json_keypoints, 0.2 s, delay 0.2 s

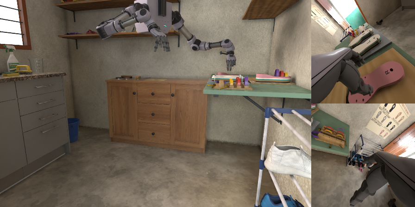R 411 -310 1102, 0 0 -100, 100 0 0, 96, tips 15 -12 123, 26 105 124, 5 106 125, -16 106 122, -40 102 103. L 471 477 950, 1 -1 -100, -58 81 -2, 70, tips 15 -5 125, 24 -90 125, 5 -90 126, -11 -40 66, -27 -38 60. Base. Camera 1391 -1272 1049, -72 66 -22, 68 73 0
{"right": {"points": [411.5, -310.0, 1222.1, 353.5, -309.9, 1102.1, 469.5, -309.9, 1102.1], "thumb": [15.0, -12.1, 123.1], "index": [25.9, 105.4, 124.4], "middle": [5.0, 106.3, 125.3], "ring": [-16.1, 106.2, 121.7], "little": [-39.7, 102.0, 103.2]}, "left": {"points": [470.5, 478.3, 1069.7, 445.2, 513.4, 949.0, 497.6, 439.9, 950.4], "thumb": [14.8, -4.6, 124.6], "index": [24.4, -89.9, 125.3], "middle": [5.0, -90.0, 125.6], "ring": [-11.3, -40.1, 65.7], "little": [-27.1, -37.7, 59.7]}, "base": [0.0, 0.0, 0.000]}

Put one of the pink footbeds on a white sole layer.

{"right": {"points": [411.6, -310.4, 1222.4, 353.6, -310.4, 1102.4, 469.6, -310.5, 1102.4]}, "left": {"points": [469.0, 480.6, 1053.7, 441.8, 518.8, 933.1, 498.1, 439.9, 934.3], "thumb": [14.8, -1.0, 124.5], "index": [24.8, -93.0, 125.2], "middle": [5.0, -93.2, 125.5], "ring": [-11.4, -40.1, 65.8], "little": [-27.1, -37.7, 59.8]}}
